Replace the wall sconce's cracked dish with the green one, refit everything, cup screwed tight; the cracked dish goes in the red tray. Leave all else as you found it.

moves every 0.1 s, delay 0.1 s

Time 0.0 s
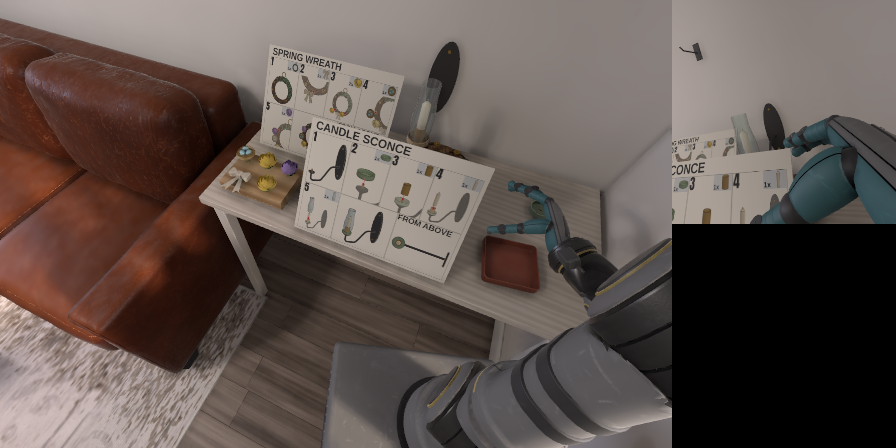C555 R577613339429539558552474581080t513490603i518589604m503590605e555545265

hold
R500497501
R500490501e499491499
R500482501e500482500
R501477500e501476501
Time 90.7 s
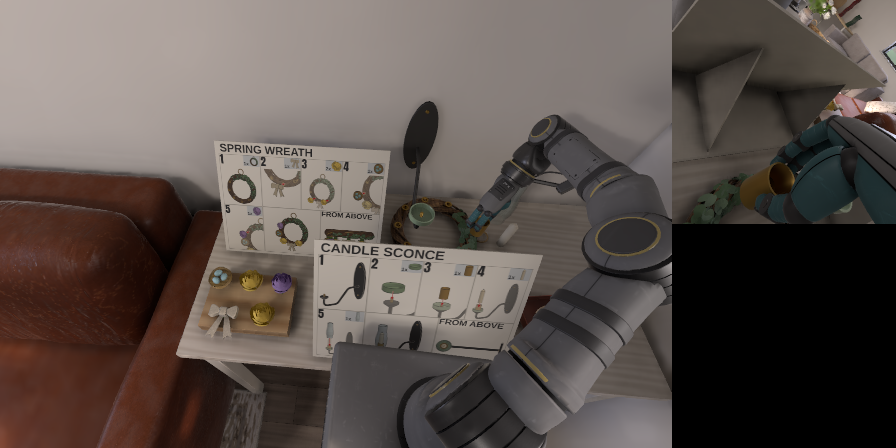C555 R581645355501600501416501445023t513519604i518555605m504556605e590582296

R447476519500486501500
R447481518500485501500t503516496
R452491517500484500500
R460501514500483500500
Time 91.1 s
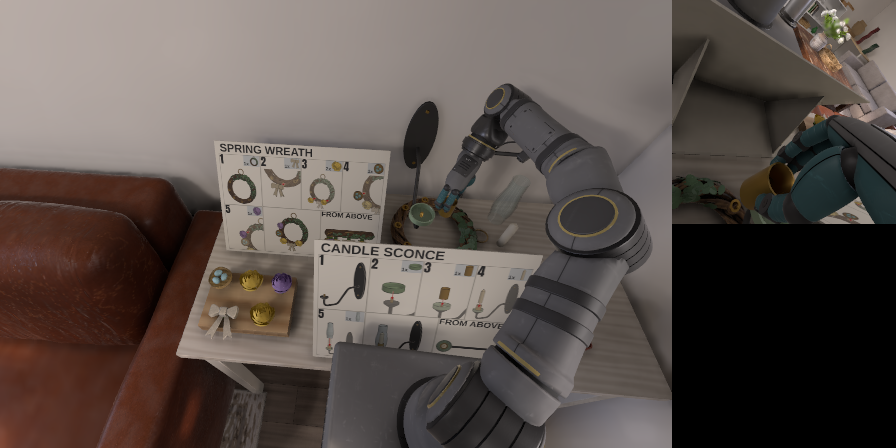C555 R560636363500600501429501429023t514519604i518555605m504555605e578581306

R474510509500485500500
R487513505500489500500
R496510502
hold
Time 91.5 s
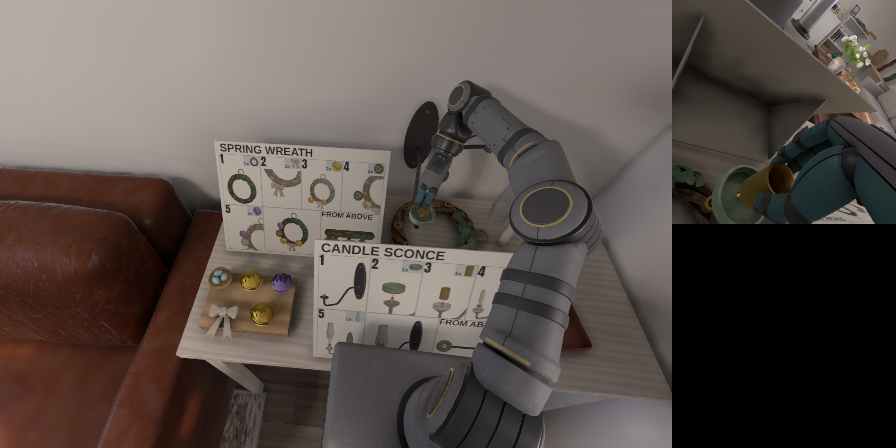C555 R553640365500600500441500419023t514519604i518555605m504555605e573584310

hold
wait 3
R501499499
hold
hold
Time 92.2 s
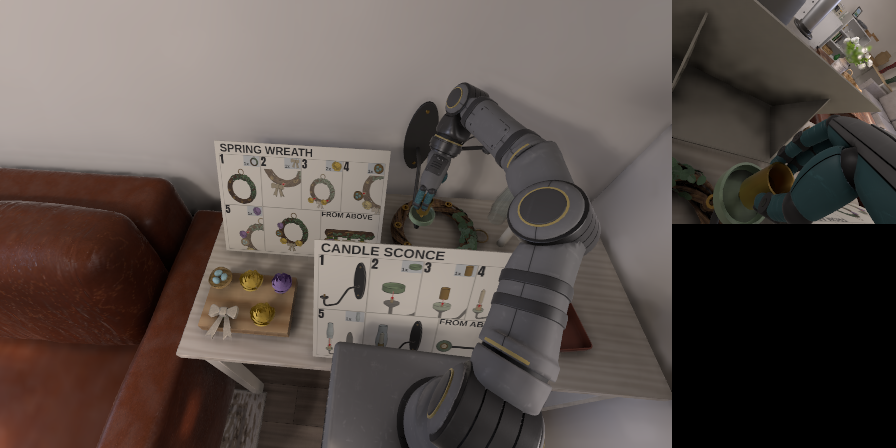C555 R553640365500600500441501419023t514519604i518555605m504555605e573584311

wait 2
R500499499499500499500
R500499499498499499500
R500501499498499499500
R500504500
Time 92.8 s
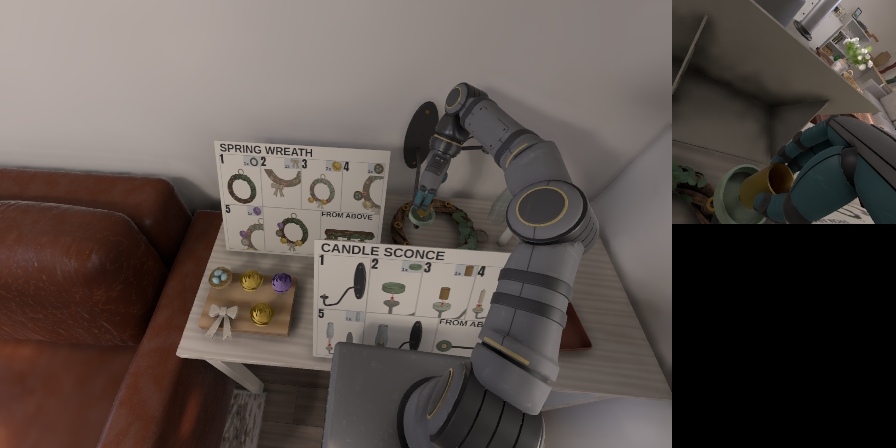C555 R553640365501600499442500419023t514519604i518555605m504555605e572585311

R500505500
R500504500
R500503500
R501503499
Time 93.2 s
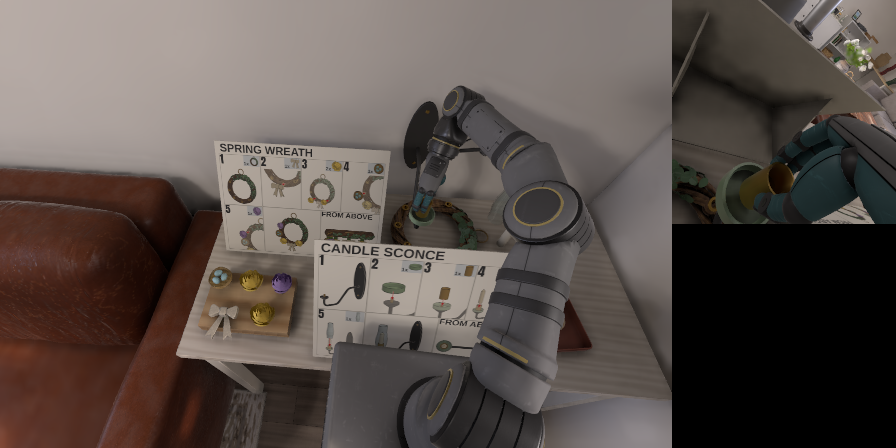C555 R553642365501600498442500419023t514519604i518555605m504555605e572586312

R501503500t501516496i499488496
R501503500
R500503500
R500503499
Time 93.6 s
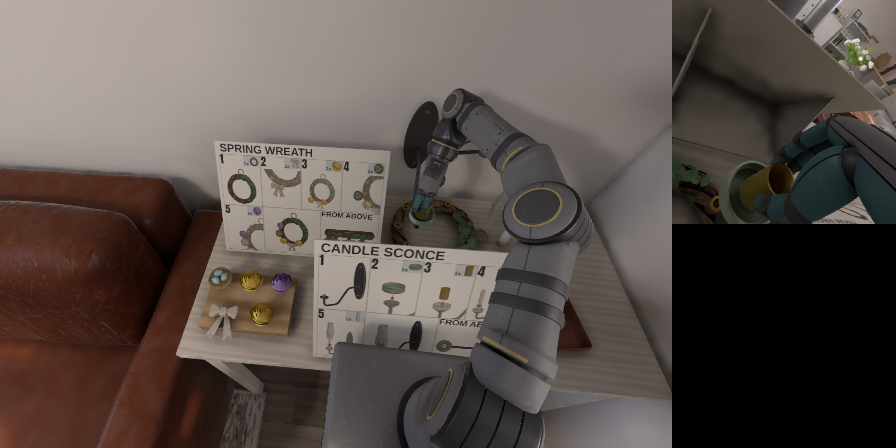C555 R553644365501600498442500419023t514519604i518555605m504555605e572586312

R500503499
hold
R500499500
Rm500497500
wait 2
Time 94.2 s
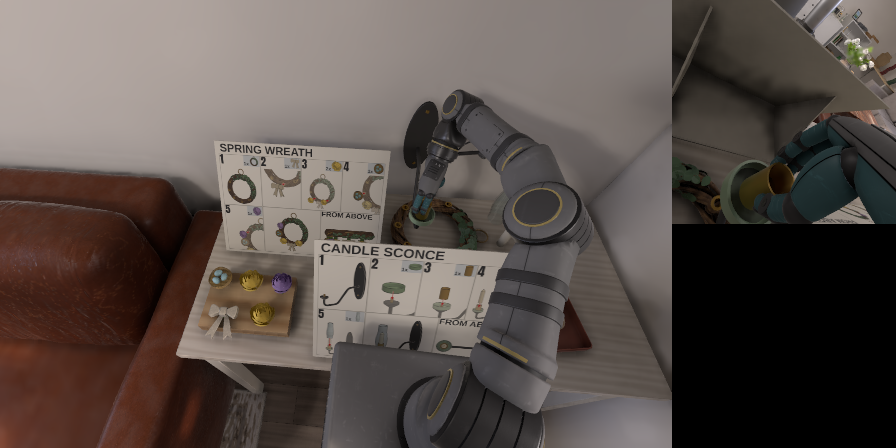C555 R553644365501600498442500419023t514519604i518555605m504555606e572586312

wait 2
R500500500501524500500
R500500500502548501500
R500499500502564501500
R500499501501567501500
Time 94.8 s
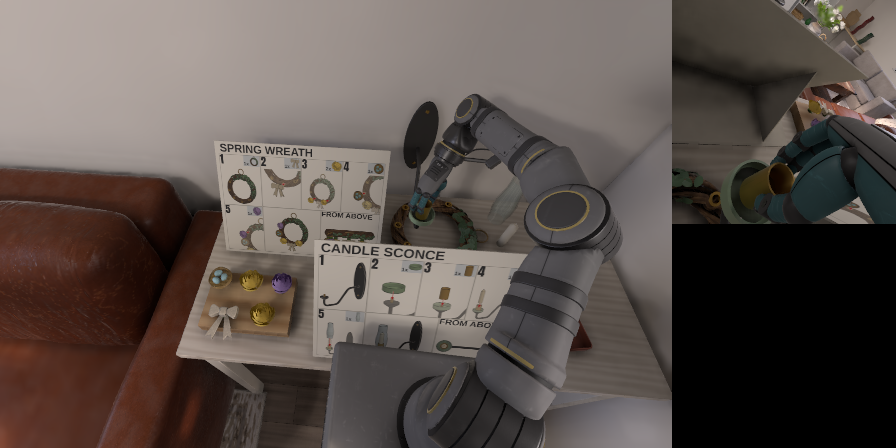C555 R553644365501600500417501445023t513519604i518555605m504555606e577583308

R499499501500567501500
R499500501500568501500
R500500501501567500500
R500500501501567500500
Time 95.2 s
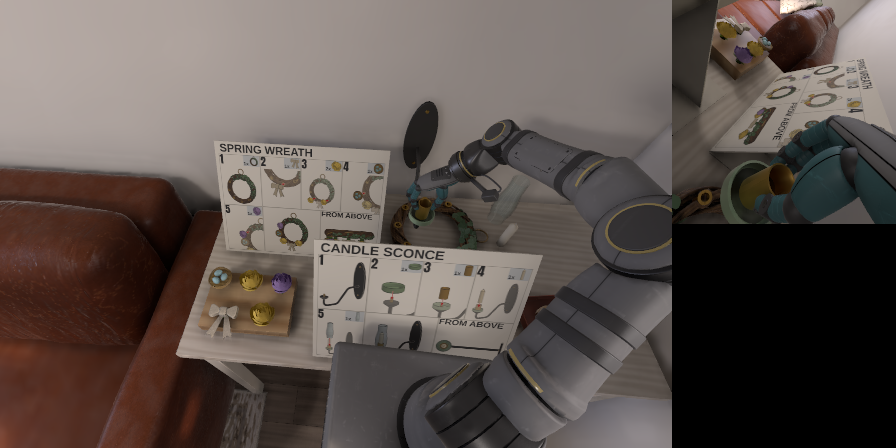C555 R552644366500600499404500527023t513519604i518554605m504555606e583569292

R500500501500567500500t504517496i499490497m500496498
R500500501500565500500
R501500501500552500500
R501500500501537500500
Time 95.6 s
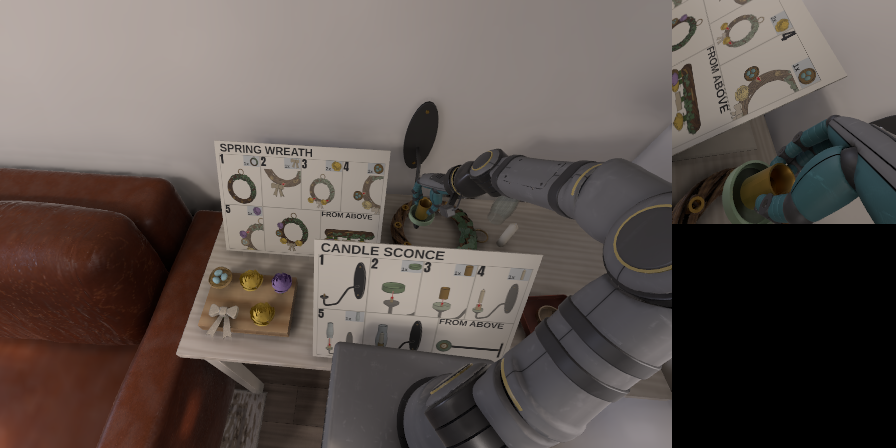C555 R552644366500600499456501590023t513519604i518555605m504555605e571554281

R500500500501527500500
R500500500500524499500
R500500500500523499500e465494502
R500500500500523499500
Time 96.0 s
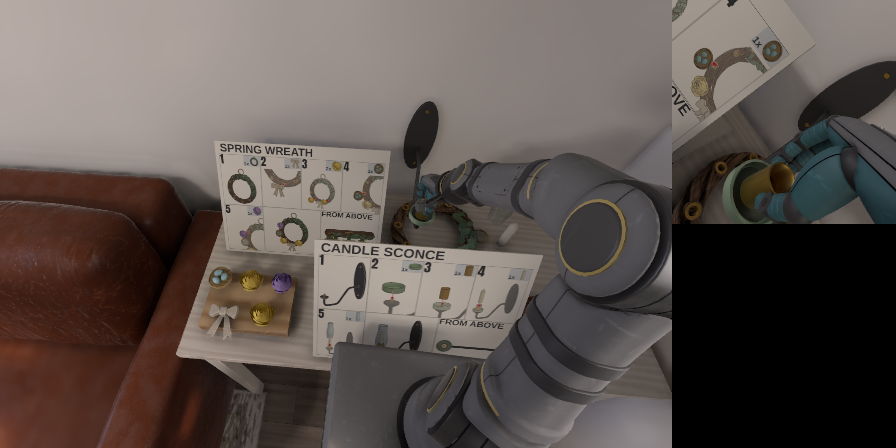C555 R553644366500600500496500600023t513520604i518555605m504556605e554548279

R500500500500523500500
R500500500499522500500e467500503
R500500500499522499500
R500500501499522499500e473503503
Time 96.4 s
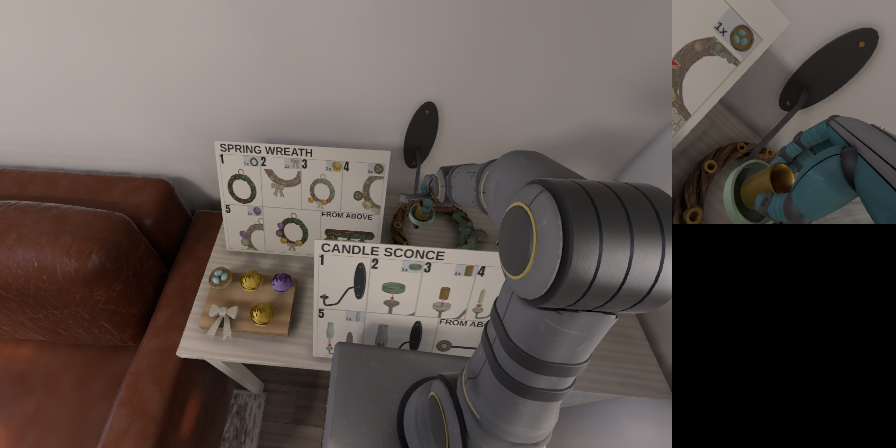C555 R553644366499600500521500598023t513520604i518556605m504556605e545547280

R500500501500522498500
R501500501500530498500i499488496m500494498e473506506
R501500501499545498500
R501500501499559498500
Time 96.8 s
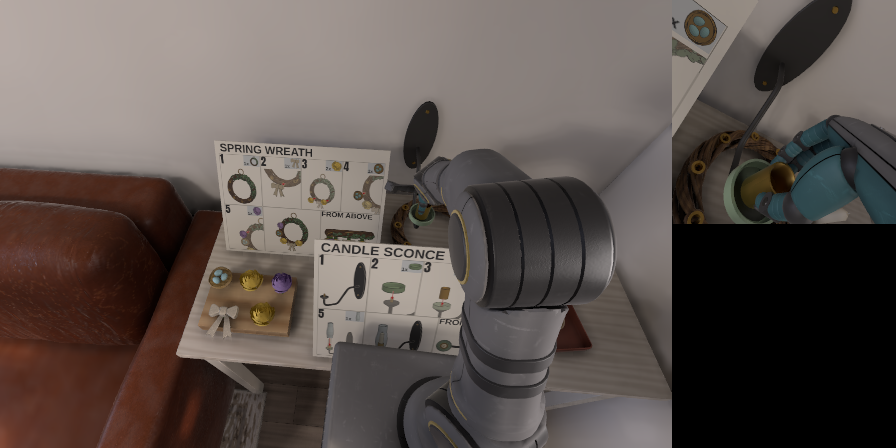C555 R553644366499600500553501585023t513520604i518556605m503556605e535548281

R501499501500566498500
R501499500500567498500
R501499500500567499500
R501500500499567499500
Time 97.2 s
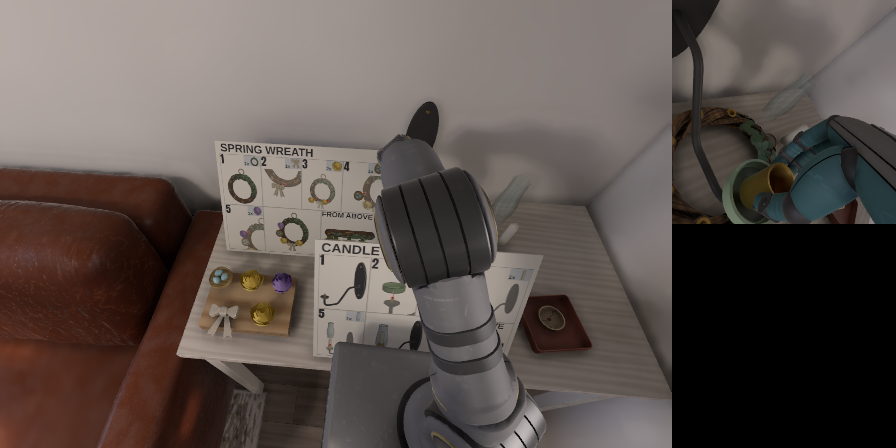C555 R554644366499600501598500519023t514519605i518555605m503555605e523556289

R500500500499567499500
R500500500499567500500
R500500499499566500500
R500500499499553500500
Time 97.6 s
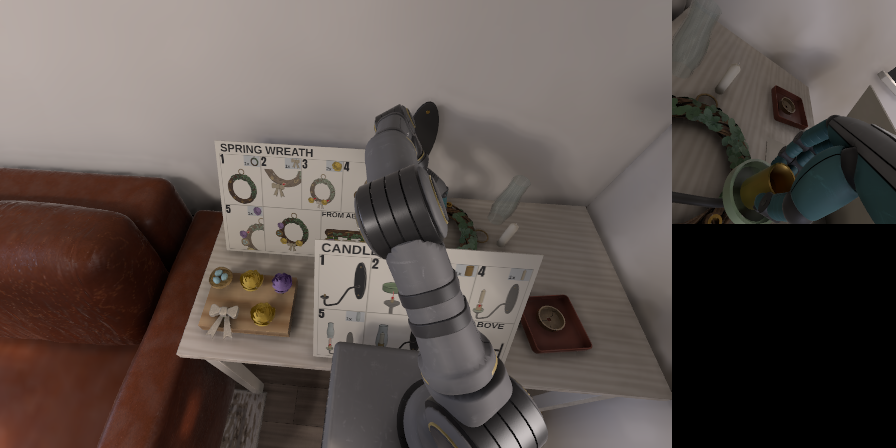C555 R554644365500600501571501429023t513520604i517555605m503555605e522574308

R499500500498531500500
hold
hold
hold
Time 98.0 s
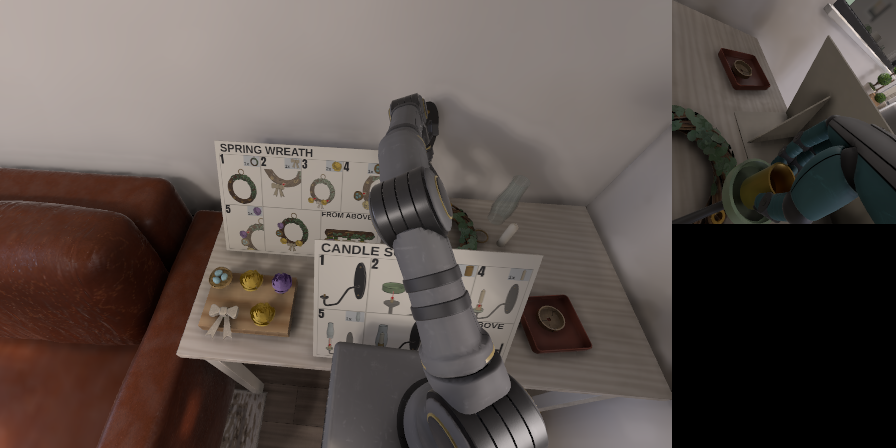C555 R553644365501600500549500413023t514520604i518555605m503555605e525579312

R500500500t501512497i499491497m501497499
Rt500504499i500497499m500499499
Rt500499500i500501500m500501500
Rt500499500i500501500
Rt500498500i500501500m500502500
Rt500498500i500502500m500502500
Rt500495500i500506500m500507500
Rt500496500i500506500
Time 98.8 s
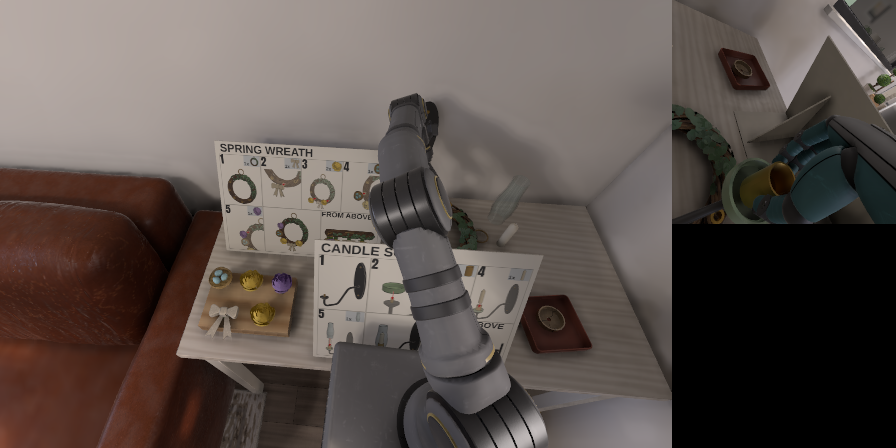C555 R553645365500600499549499413028t514517604i518558605m503558605e525579312

Rt499498500
Rt499500500
R501499500500496500500
R501499501501475500500
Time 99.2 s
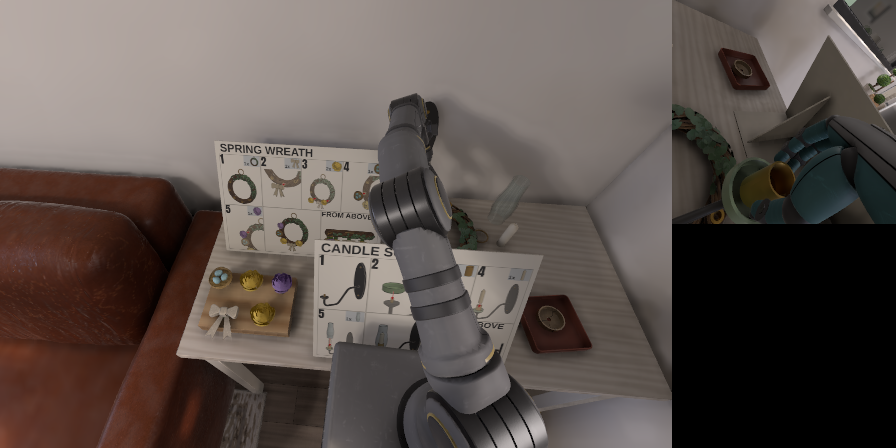C555 R553645365500600499549499413038t513514604i518564605m503564605e525579312

R501499501500452500500
R500499500500436500500
R500499500500430500500
R500499500500429500500
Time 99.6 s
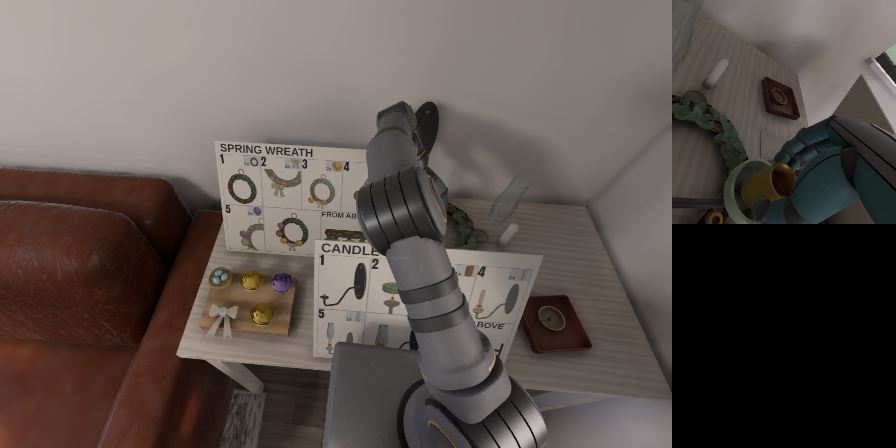C555 R554645366500600500584500446037t513514604i518564605m503564605e520571304

R500499501500429500500
R500500501500429500500
R499500500500430500500
R499500499500436500500
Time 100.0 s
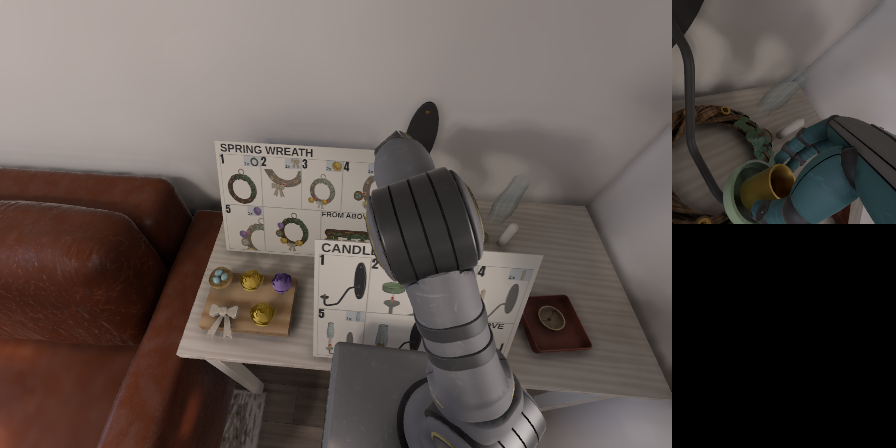C555 R554644366500600500595500532037t513514604i518564605m503564605e522556289

R499500499500443500500
R499500500500451501500
R500499500500461500500
R501498501501471500500
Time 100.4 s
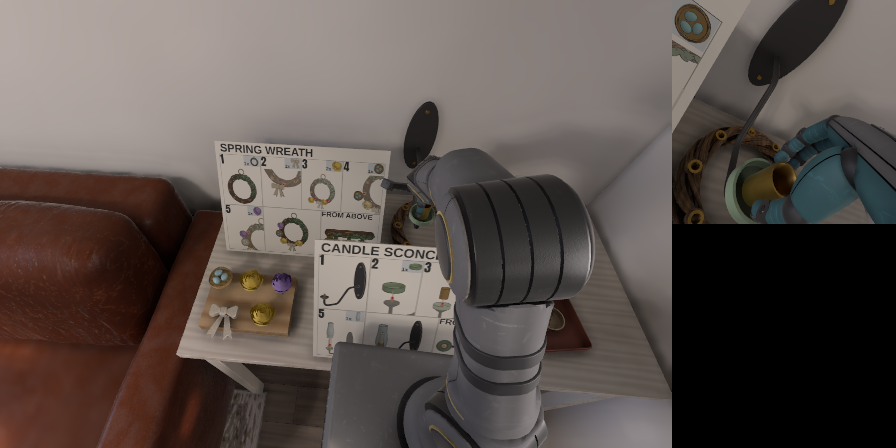C555 R553645366500600499547501588037t513514604i518564605m503564605e535549281

R501499500501476500500
R501500500500478501500
R501500500500478501500e533501498
R500499501500477501500
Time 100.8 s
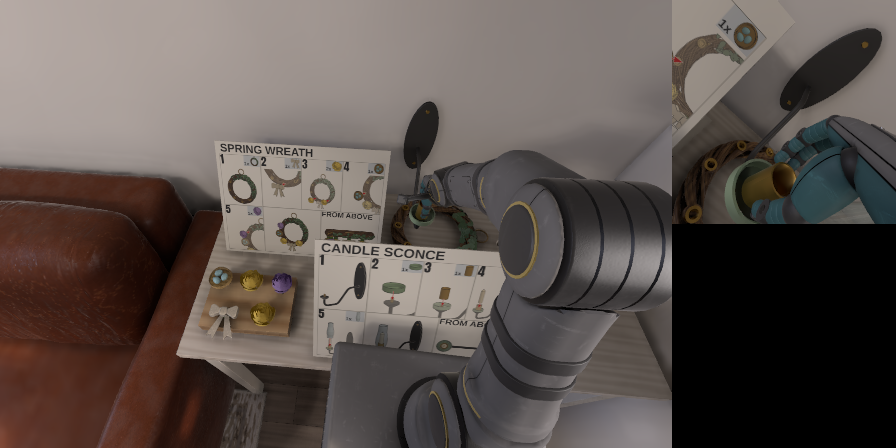C555 R553645366501600499514501599037t513514604i518564605m503564605e547547280

R500500501500473501500e538506499
R500499500500468501500
R500499500500465501500
R500498501501462501500
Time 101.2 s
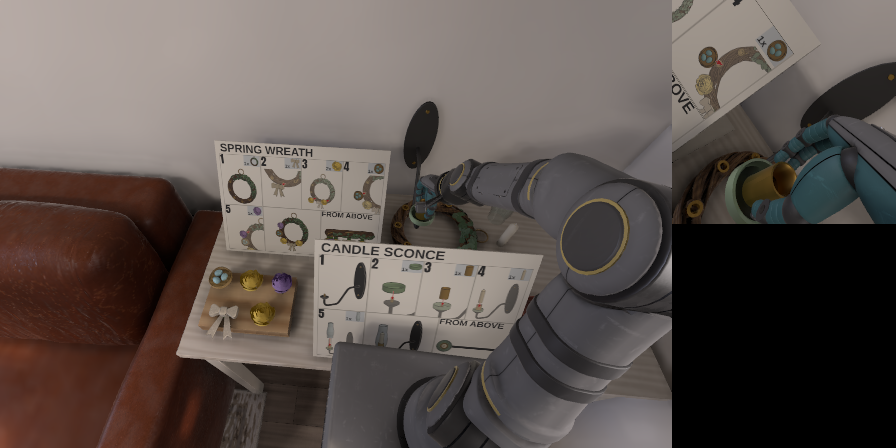C555 R553645366501600499481501598037t513514604i518564605m503564605e560549279

R500499501500451501500
R501499500500440501500e547535518
R502500499500432500500
R501501499500430500500
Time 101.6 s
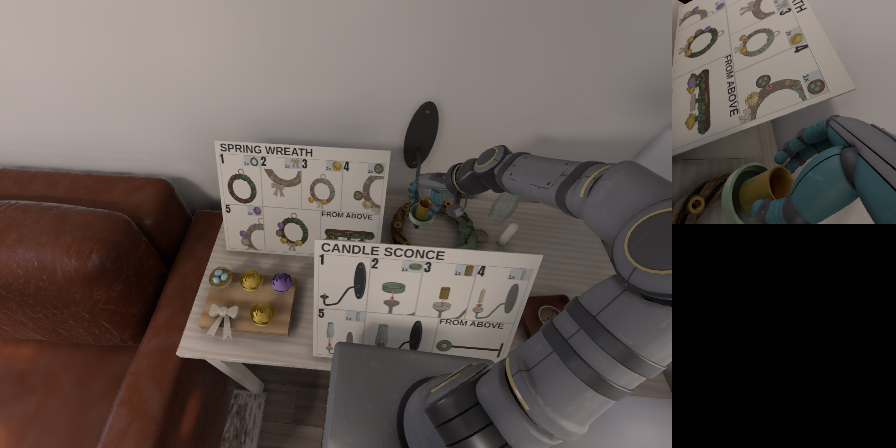C555 R552644366500600500422500563037t513514604i518564605m503564605e580562285

R501502499499430500500
R502503499499430500500
R502503499499429499500
R501502498499433499500t500503500i500497500m500497500
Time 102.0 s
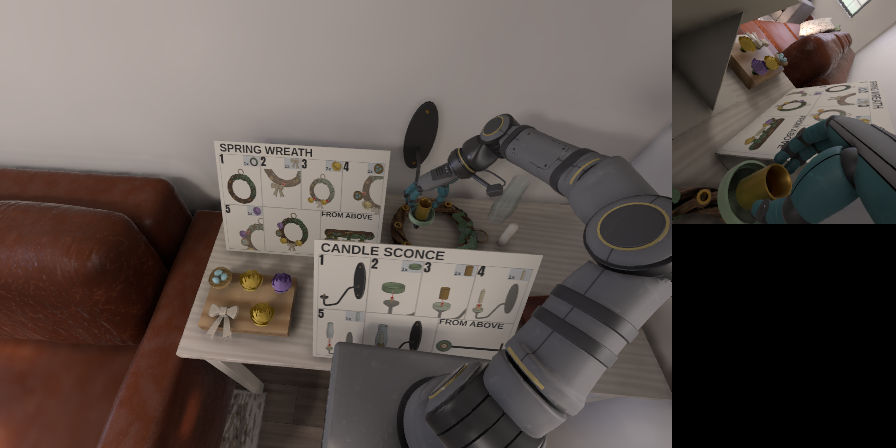C555 R552644366499600501401500490037t513514604i518564605m503564605e584574296

R500502499498455498500t500506500i500495500m500495500
R500501499498479498500m500495500
R501501499499494498500t500505500i500495500m500495500
Rt500499500i500495500m500495500
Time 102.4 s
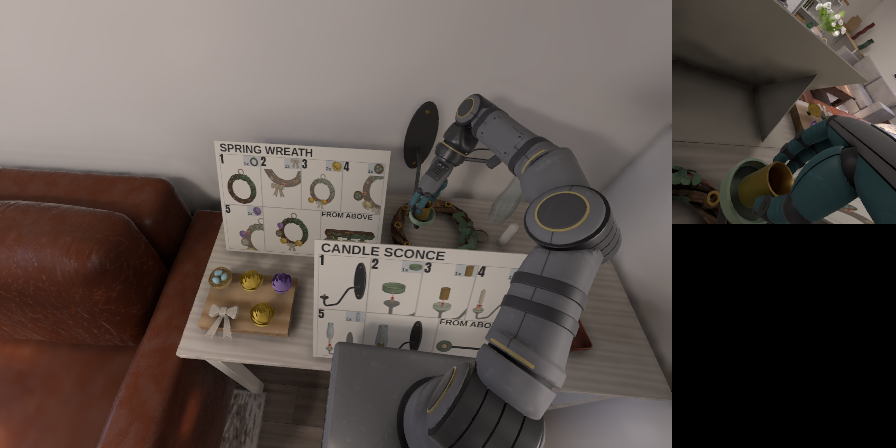C555 R553644365499600500425500434029t513518605i518560605m503560605e577584308

Rt500499500i500495500m500495500
Ri500501500m500495500
Ri500501500m500497500
Rt501508499i500495499m500499499
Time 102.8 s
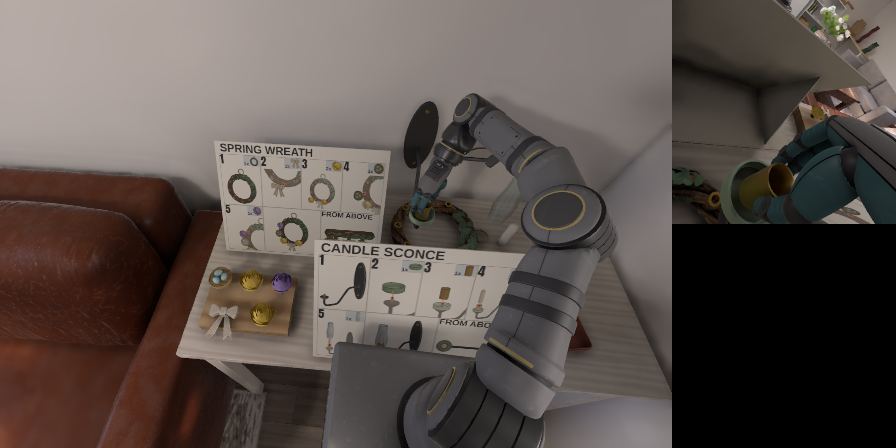C555 R553644365500600500426500433026t512517605i518558606m503555606e576584309

Rt501513497i500491498m500497498
R500500500500504500500t501509499i500494499m500498499
R500500500500525500500t501509498i500494498m500497498
R500500500500549500500t501510498i499493498m501496499
R500499500501565500500t501512497i499493498
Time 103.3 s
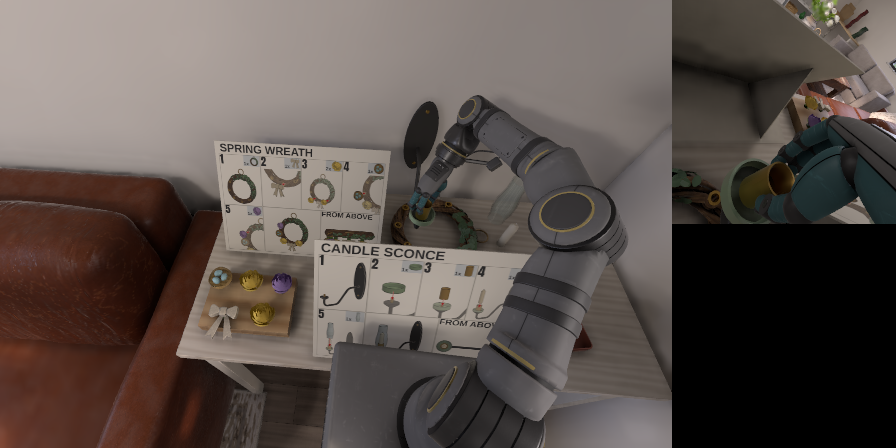C555 R553644365501600500415501447024t512519604i518556605m503555605e578583307

R499499500501570501500t502513497i499492498
R499499501500570501500t502515496i500491497m500495498
R499500501500571501500t503517496i500490497
R500500501500571500500
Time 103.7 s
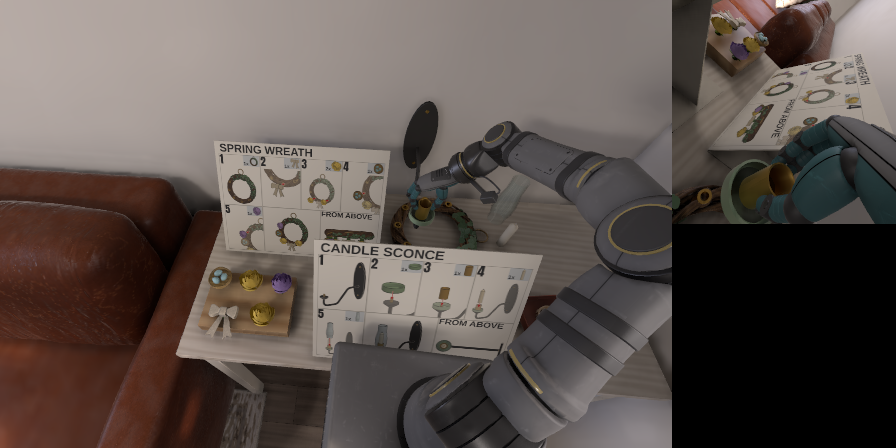C555 R552644366501600500405501531023t511519604i518555605m504554605e583568291

R500500500501569500500i499491498
R500500500501558500500
R500500500501546500500
R500500500500538500500
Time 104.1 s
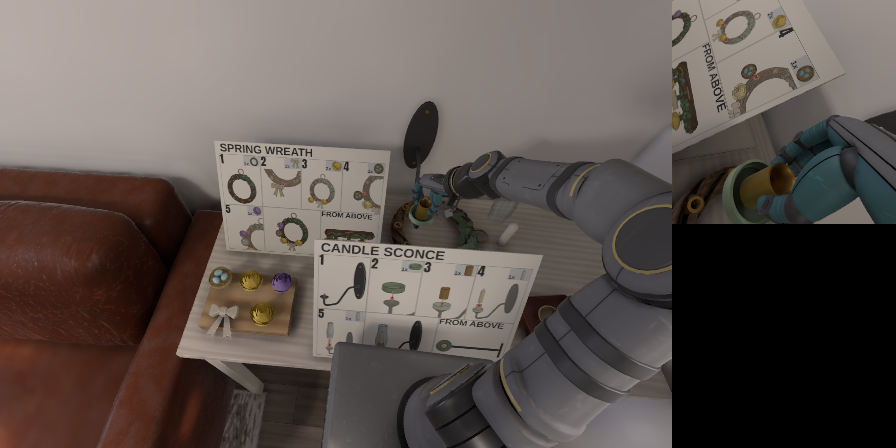C555 R553645366501600500457501590023t511519604i518556605m503555605e571553280

R500501500500535500500
R500500500500530500500e458491501
R500500500500526500500
R500500500500523500500t505516496m500494498
